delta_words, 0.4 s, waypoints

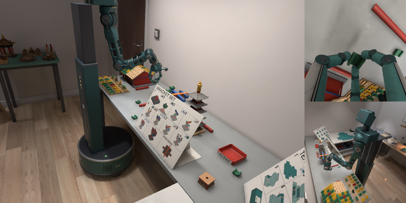R 54 594 1537, 0 100 0, -84 0 -54, 29, tips 0 -20 152, 21 12 153, -22 13 152. Base. Camera 729, 2 45 89, 100 -5 0

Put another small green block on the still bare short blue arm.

R right 70 up 65 near 112 cw 6 tipleft 1 close 15t500502499i492498497m507497498 B500500500
